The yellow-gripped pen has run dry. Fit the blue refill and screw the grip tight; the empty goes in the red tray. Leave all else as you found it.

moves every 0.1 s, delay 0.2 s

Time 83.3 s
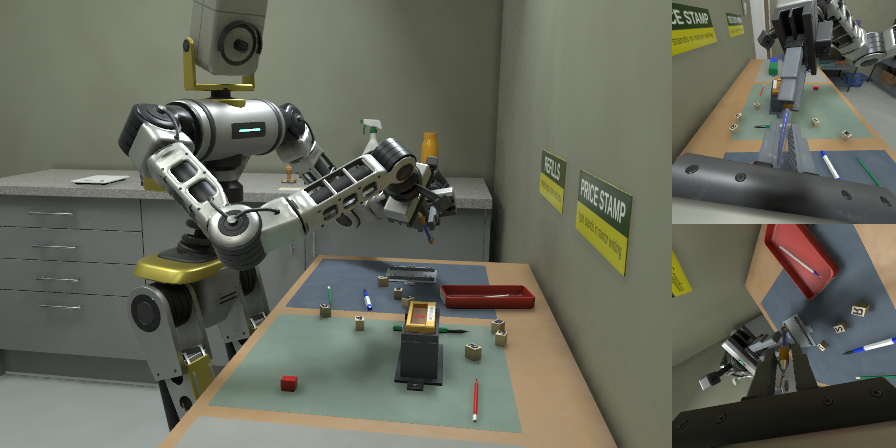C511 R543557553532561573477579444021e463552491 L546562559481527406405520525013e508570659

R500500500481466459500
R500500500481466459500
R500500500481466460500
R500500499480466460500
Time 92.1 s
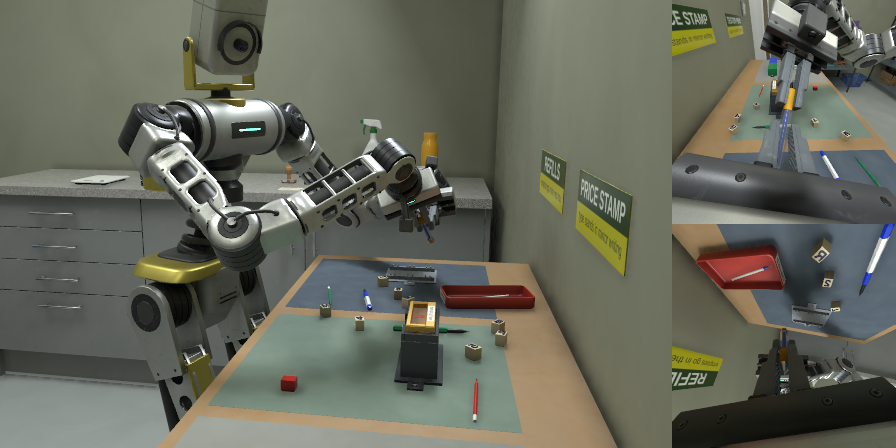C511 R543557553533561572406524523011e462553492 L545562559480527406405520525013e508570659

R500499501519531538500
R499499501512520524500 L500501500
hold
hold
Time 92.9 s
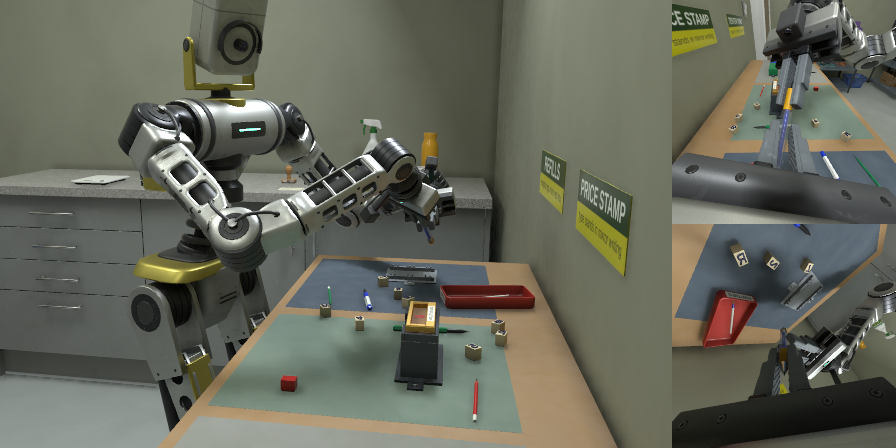C511 R543557553533561572419478555021e463554493 L546562559481527406405520525013e508570659

R500501500481466460500
R500501500481466460500
R500500499481466460500
R500500500481466460500
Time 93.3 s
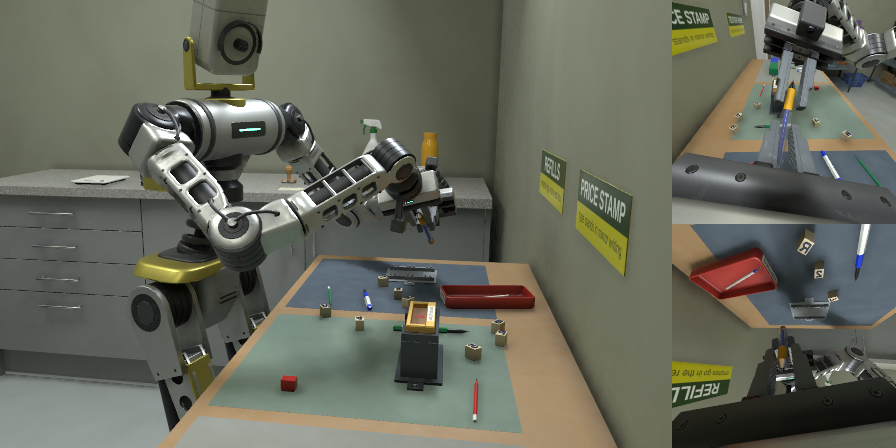C511 R543557553532561573409541506020e462553492 L546562558481527406405520525013e508570659

R500500500481466460500
R500500500481466460500
R500500500481466460500
R500500500481466460500
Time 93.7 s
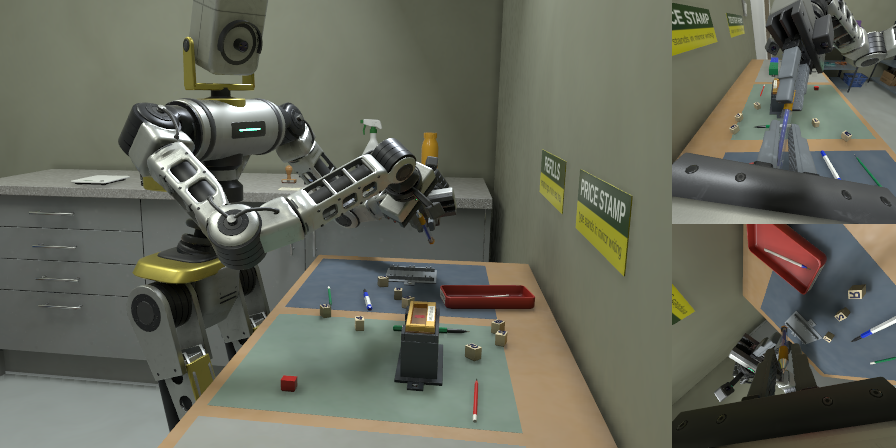C511 R543557553532561573458578454020e462552491 L546562559481527406405520525013e508570659

R500500500481466460500
R500500500481466460500e500502501
R500500500481466460500
R500500500481466460500
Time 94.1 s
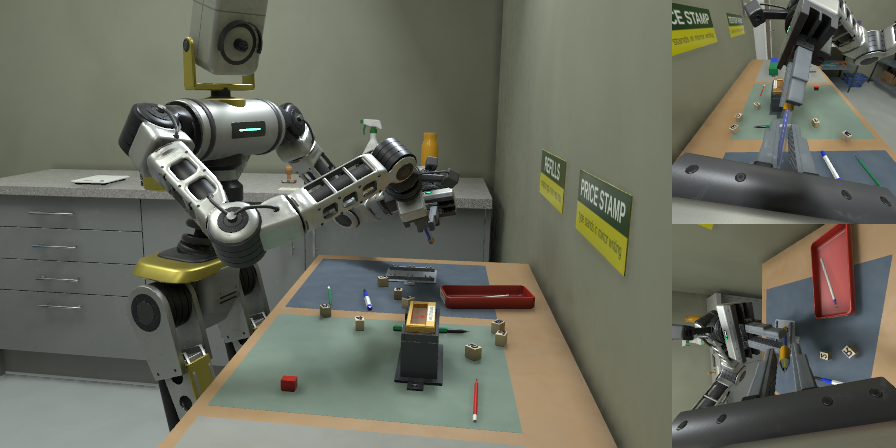C511 R543557553532561572534564431020e462551491 L546562558481527406405520525013e508570659

R500500500481466460500
R500500500481466460500
R500500500481466460500
R500500500481466460500
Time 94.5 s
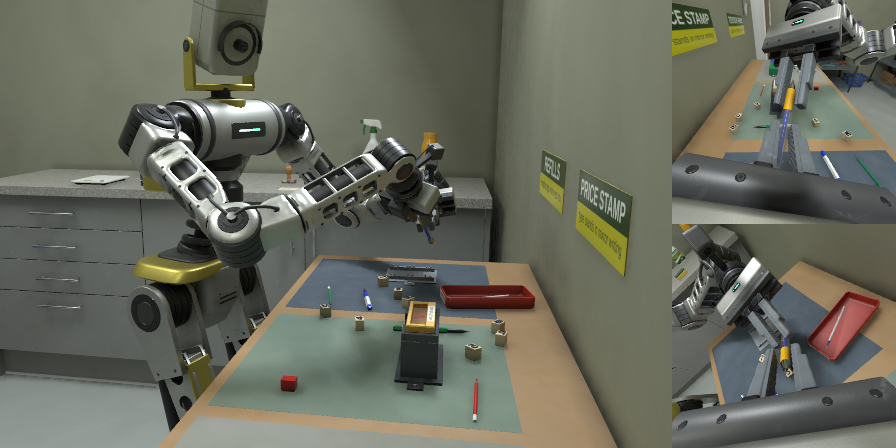C511 R543557553532561572588509453020e462551490 L546562558481527406405520525013e508570659

R500500500481466460500
R500500500481466460500
R500500500481466460500
R500500500481466460500
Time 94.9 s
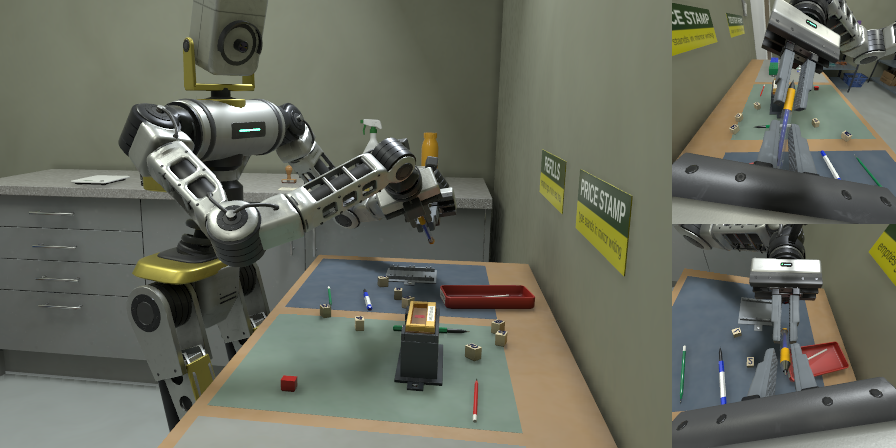C511 R543557553533561572585448506020e462550489 L546562559481527406405520525013e508570659

R500500500481465460500
R500500500481465460500
R500500500482468463500
R500500500489480476500e500502502
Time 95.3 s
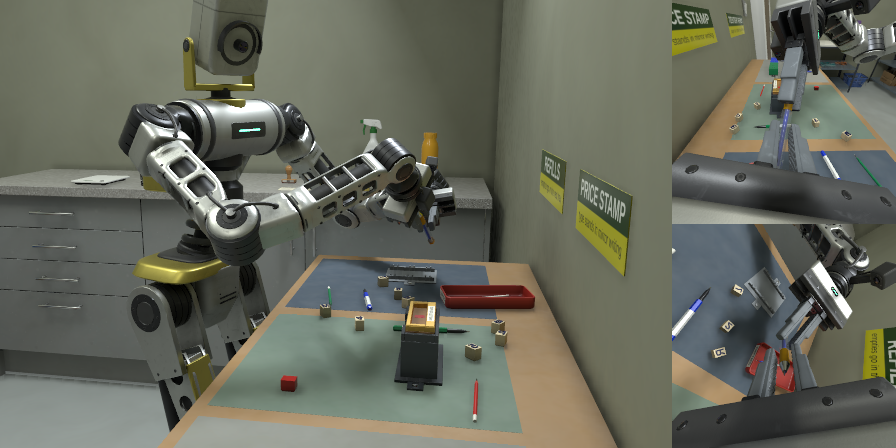C511 R543557553532561573526421555020e462550489 L546562559481527406405520525013e508570659

R500500500496493491500
hold
R500500500500500500489
hold
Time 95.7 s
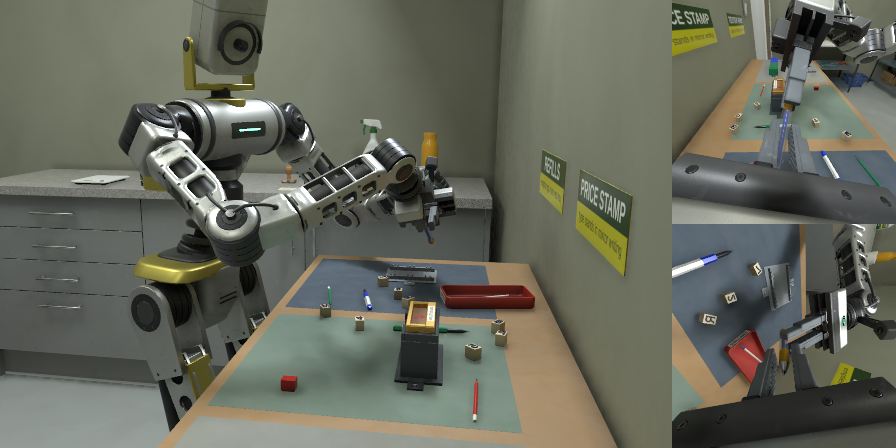C511 R543557553533561572499424565020e462550489 L546562559481527406405520525013e508570659

hold
R500499500500500500497
R500499500500500500497
R500499500501500500497
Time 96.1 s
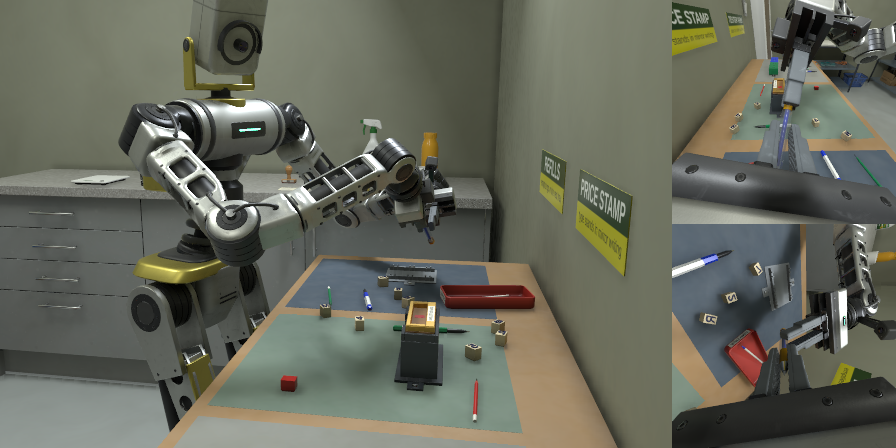C511 R543557553532561572499424565011e462550489 L546562559481527406405520525013e508570659

R500499500501500500497
R500500500500500500497
R500500500500500500497
R500500500500500500497
R500499500501500500497
R500499500501500500497
R500499500500500500497 L500500500
R500499500500500500497
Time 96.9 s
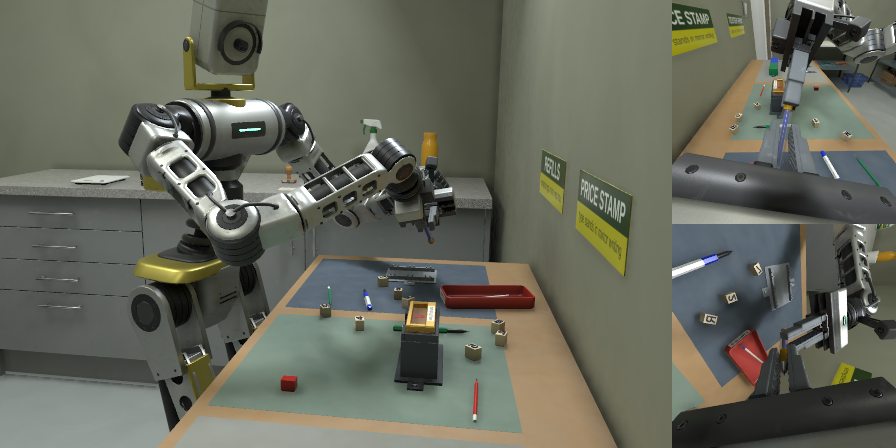C511 R543557553532561572499424565011e462550489 L546562558481527406405520525013e508570659

R500500501500500500497
R500500500501500500497
R500500500502502502497
R500500500508514516504
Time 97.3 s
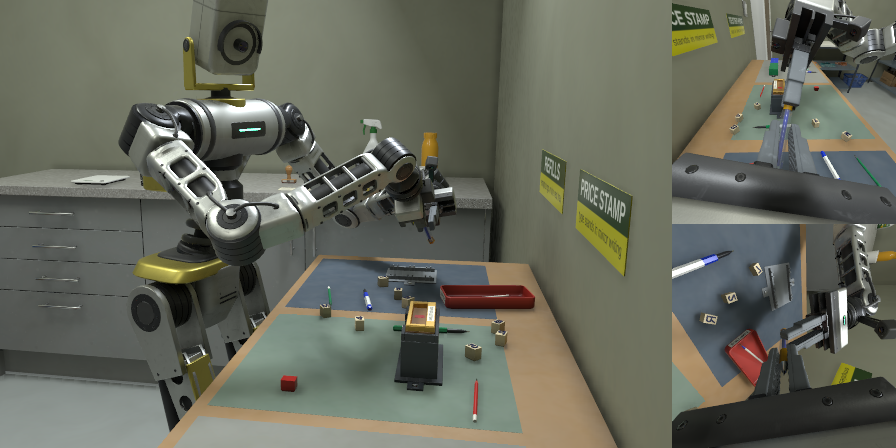C511 R543557553532561572499424565011e462550489 L546562559481527406405520525013e508570659

R500499500515527531500
R500499500518533538500
R500500500519534540500
R500500500520534540500
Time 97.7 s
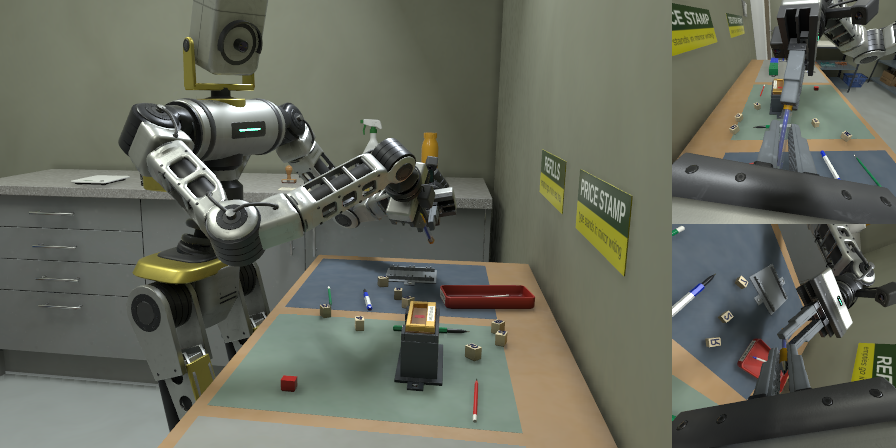C511 R543557553533561572547423543011e462550489 L546562559481527406405520525013e508570659

R500500500520534540500
R500500500519534540500e500503503
R500500500519534540500
R500500500519534540500
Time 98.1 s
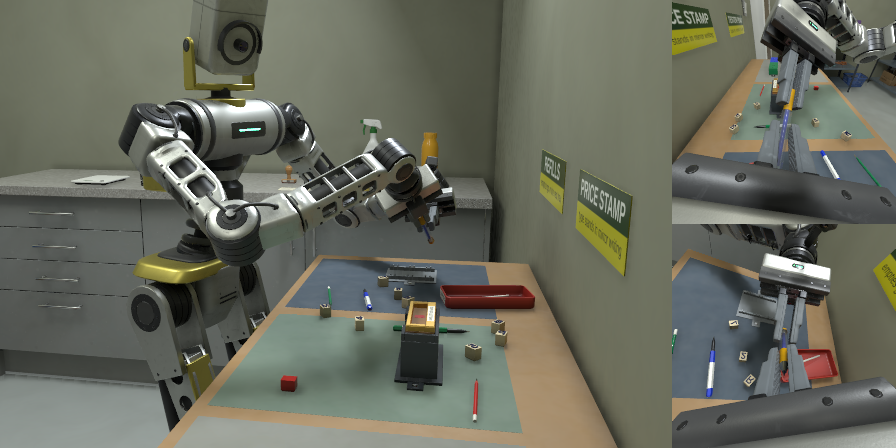C511 R543557553533561572592463489011e462550490 L545562558481527406405520525013e508570659

R499501500519534540500
R499500500520534540500
R499500500520534540500
R499500500519533540500
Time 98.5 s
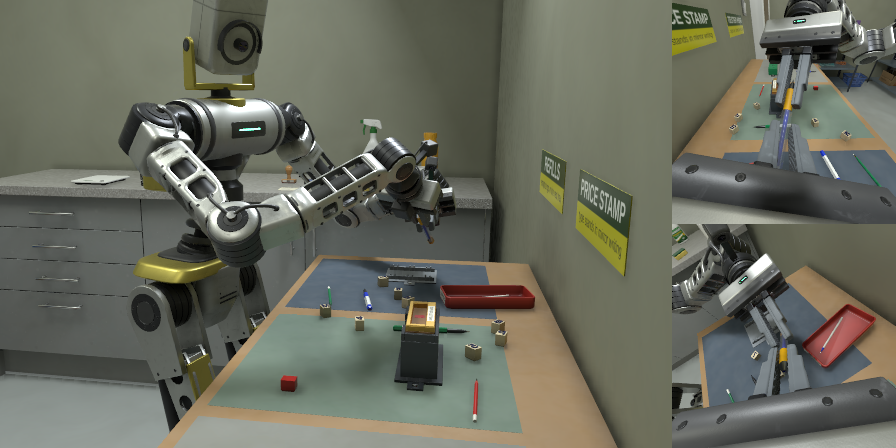C511 R543557553533561572577527442011e462551490 L545562559480527406405520525013e508570659

R499500500519533540500
R499500501520534540500e500504503
R499500501520534541500
R499500501520533540500
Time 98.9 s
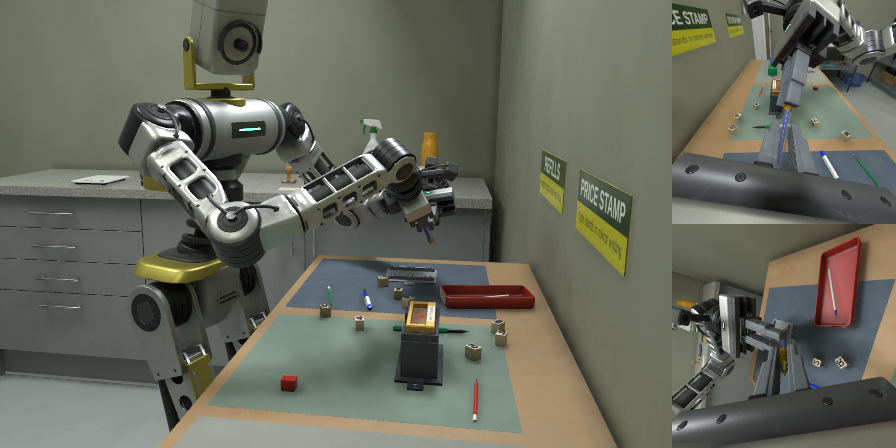C511 R543557553533561572512573433011e462551491 L545562558480527406405520526013e508570659

R499499501519533540500
R499499501519534540500
R499499501520534540500
R499499501520534540500e501504504
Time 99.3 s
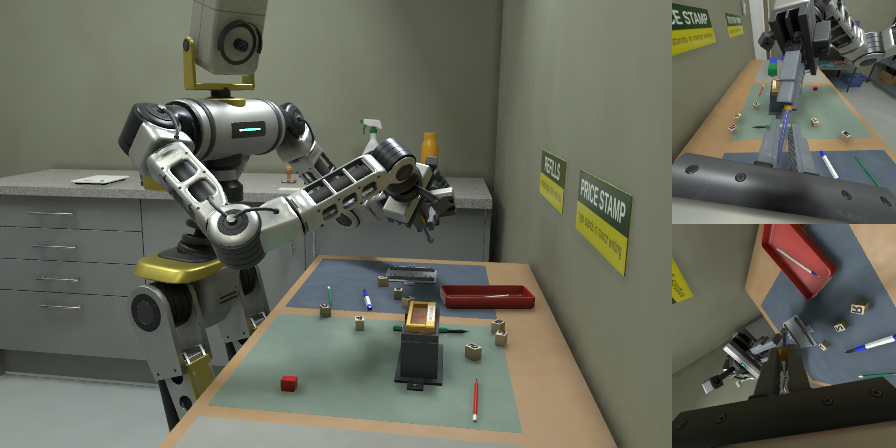C511 R543557553533561572439572467011e462552491 L545562559480527406405520525013e508570659

R499499502520533540500
R500499501520534540500
R500500500520534540500
R499500500520534540500
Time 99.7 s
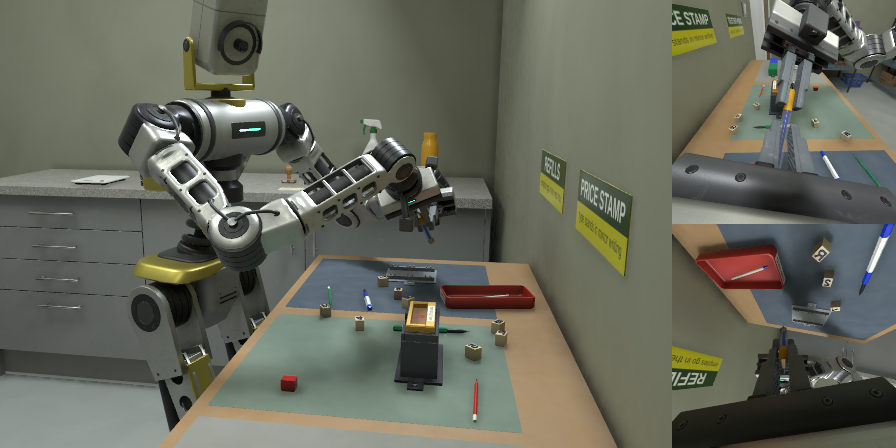C511 R543557553533561572406524523011e463553492 L546562559481527406405520525011e508570659

R499500500518532538500
R499500500511520525500
hold
hold
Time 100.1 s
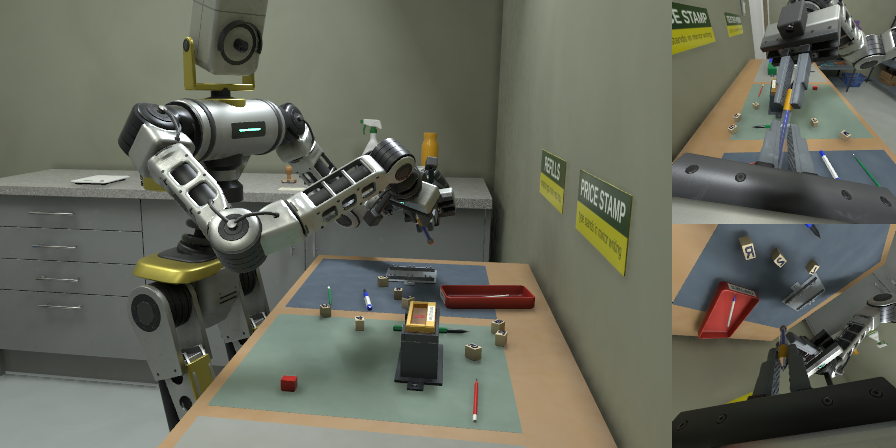C511 R543557553533561572425470560012e463554493 L545562558480527406405520526011e508570659

hold
R499500500500499500515
hold
hold
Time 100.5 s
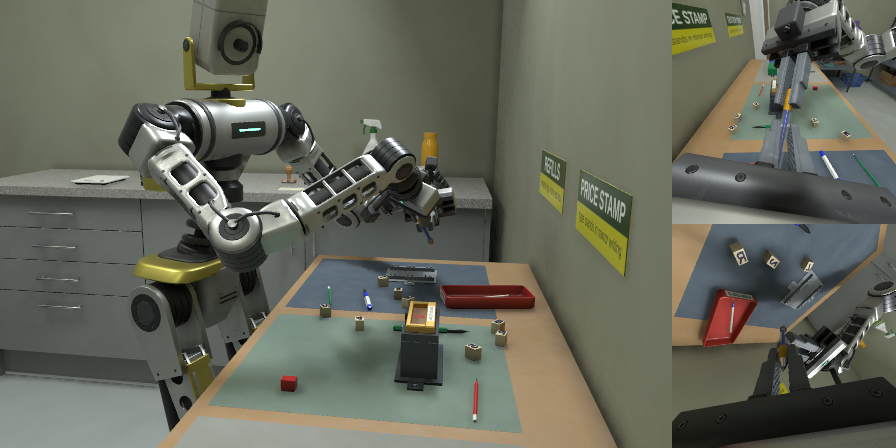C511 R543557553533561572426469560026e463554493 L546562558481527406405520525011e508570659

R500500500500500500500
R499499499
R498497497
R496494492
R494489487
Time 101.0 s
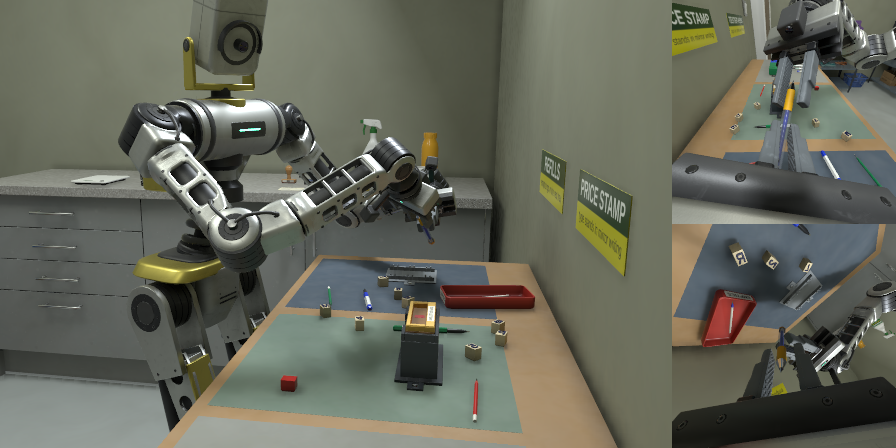C511 R543557552533561572426469560026e462554492 L546562559481527406405520525011e508570659

R492484482 L502501502501500500500
R490481478 L506503505502499500500
R489480477 L514507512505497500500
R489482479 L523512519509495501500
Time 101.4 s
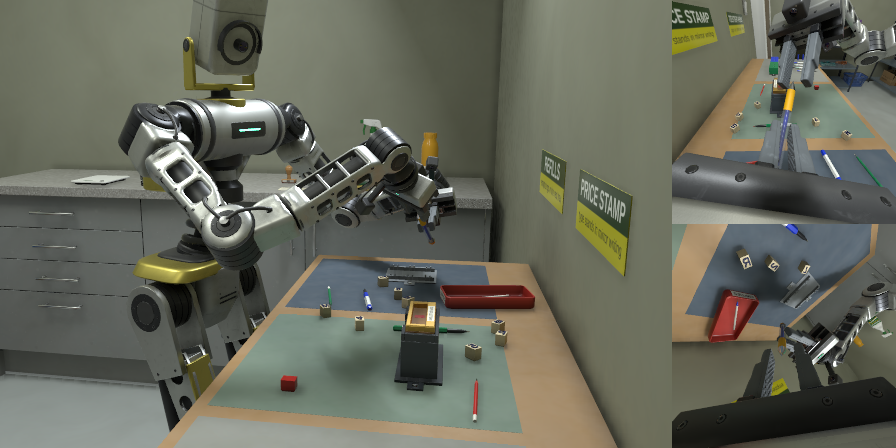C511 R539550545533561572426469560026e460551488 L547562560482528406405520525011e509569660

R492485483 L532515526512493501500
R495490489 L538518531514491501500e508487511
R497495494 L541520534515490501500
R498498498 L541521535515491501500
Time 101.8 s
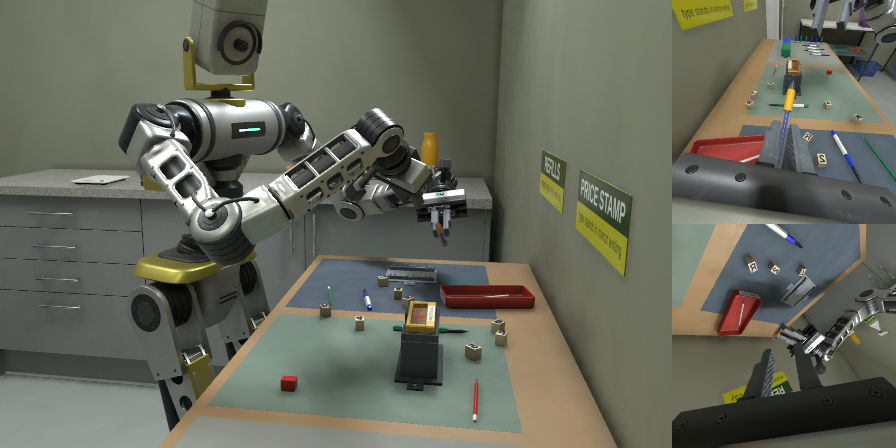C511 R536544537533561572426469560026e458548484 L559569570490543410403515518011e512564665

L541520536515491502500
L540520536515491503500
L540520536515491503500
L540520536515490503500
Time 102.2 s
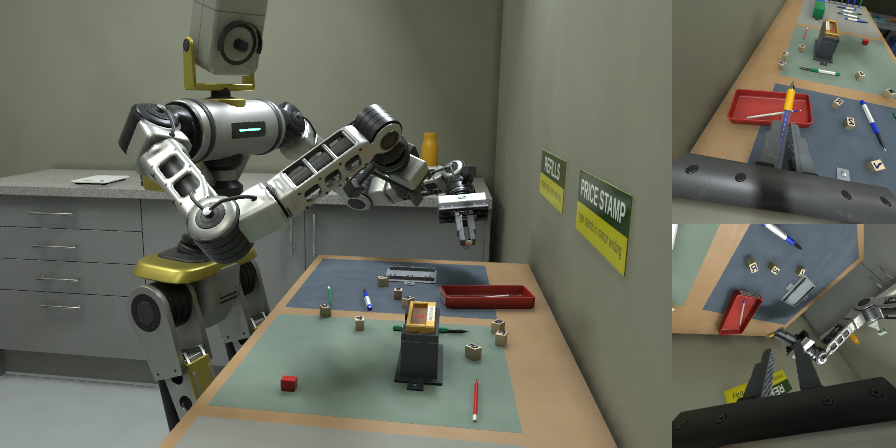C511 R535543537533561572426469560026e457548483 L576578586499562421401508507011e517557667

L539519534515490504500
L537519531514492504500
L533520525511494503500
L527520516508495502500
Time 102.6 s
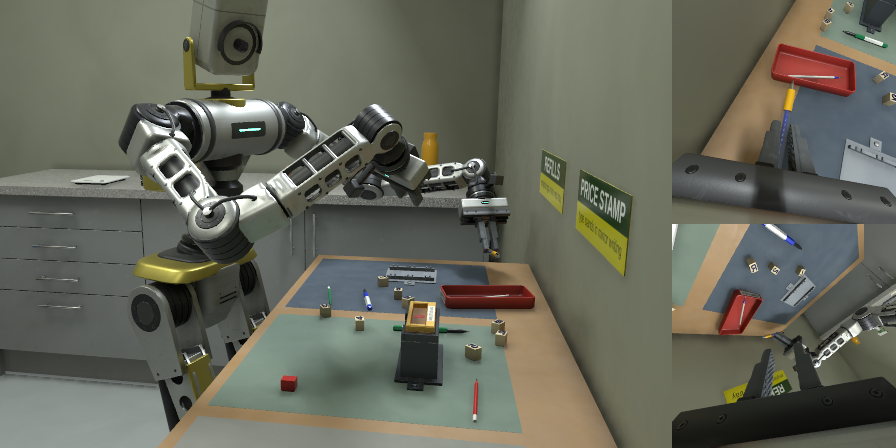C511 R535543537533561572426469560026e458548483 L593586602504577437400501495011e524551663

L520520508
L513519502502499499500
L507517500
L503514499
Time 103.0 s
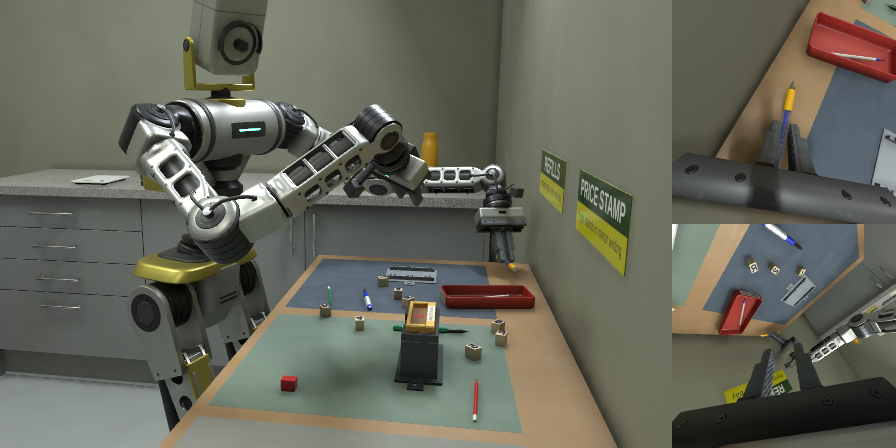C511 R535543537533561572426469560026e458548483 L602595606505582443400500490011e529548655

L501511499
L500507500
L500504500500500500517
hold
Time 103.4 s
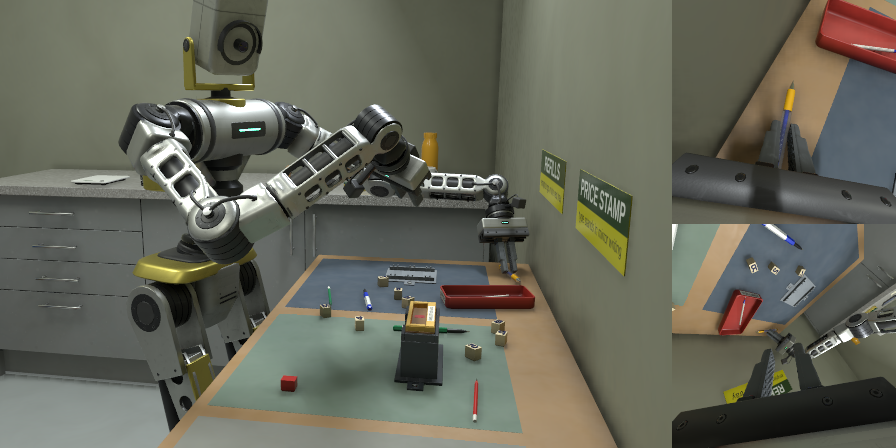C511 R535543537533561572426469560026e458548483 L603599606506582443400500490011e529549653

hold
hold
hold
hold
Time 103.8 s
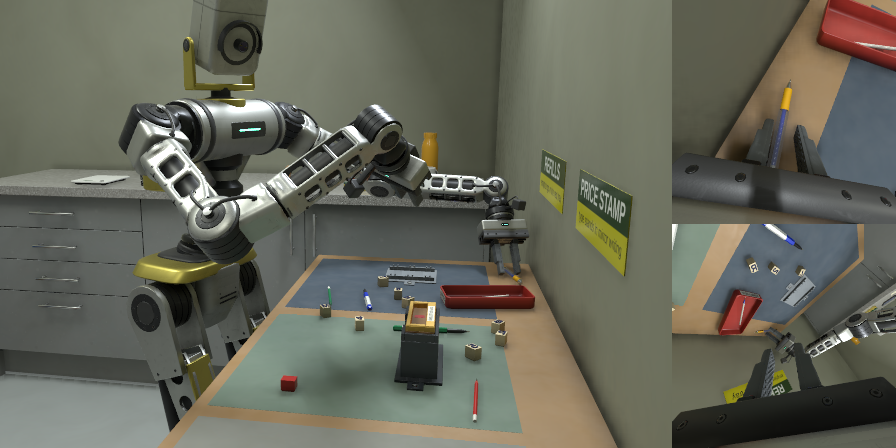C511 R535543537533561572426469560026e458548483 L603600606506582443400500490028e529549653

R500500500500500500540 L500497502
R500500500500500500540 L500493505
R500500500500500500540 L499487509
R500500500500500500540 L498482513500500500540
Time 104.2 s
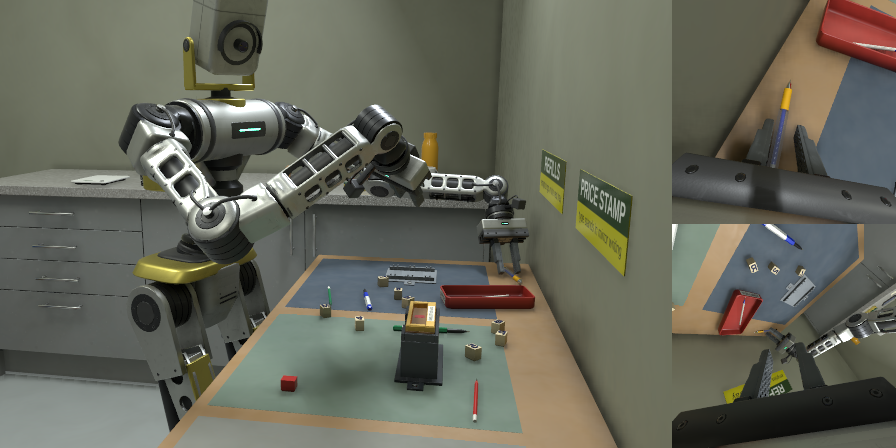C511 R535543537533561572426469560062e458548483 L603598607506582443400500490028e529548654

R500500500500500500539 L495475518500500501540
L493471522500500500529
L492471522e493495522
L491474520
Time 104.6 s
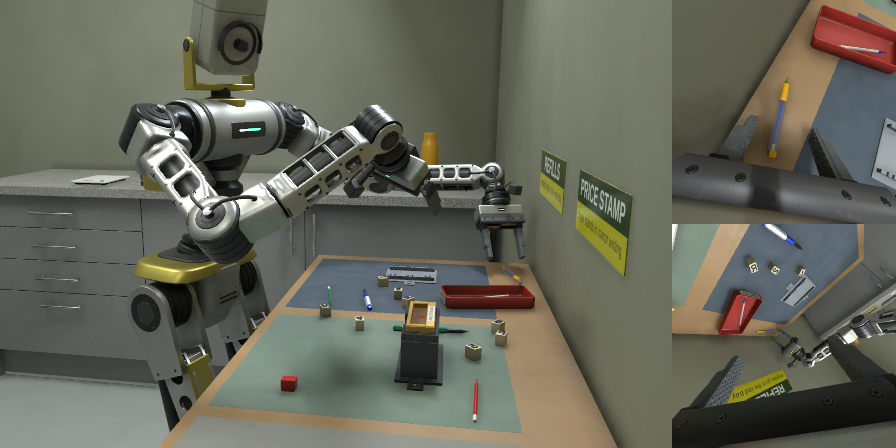C511 R536543537533561572426469560110e458548483 L601588614506582443401500490078e527546662

L493480515
L496488509
L498495504
hold
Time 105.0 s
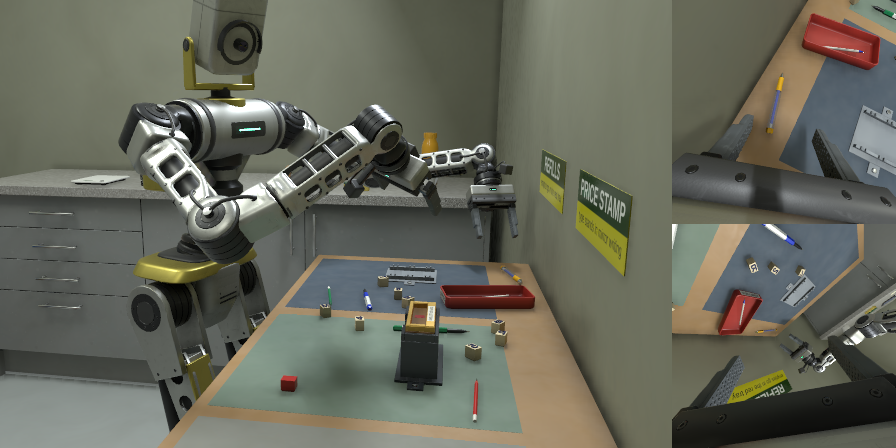C511 R535543537533561572426469560110e457548483 L598580621506582443401501490078e525544669

L500500500
hold
hold
hold
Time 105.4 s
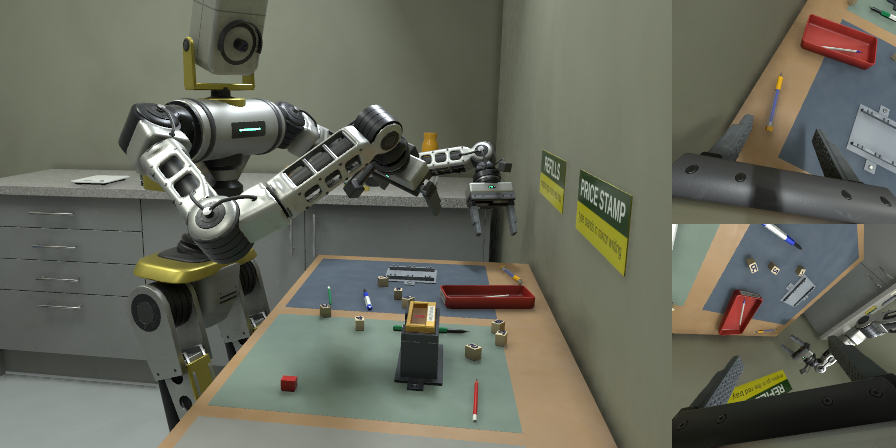C511 R535543537533561572426469560110e457548483 L597579621506582443400500490078e525544669

hold
hold
hold
hold
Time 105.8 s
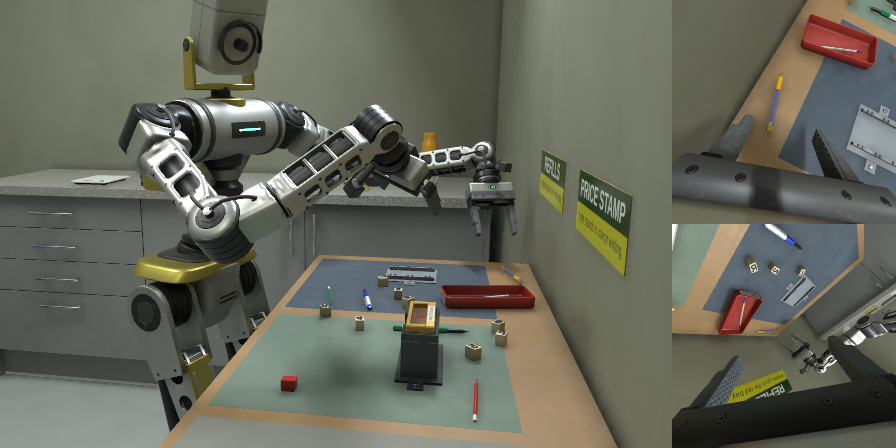C511 R535543537533561572426469560110e457547483 L598579621506582443400500490078e525544669

done
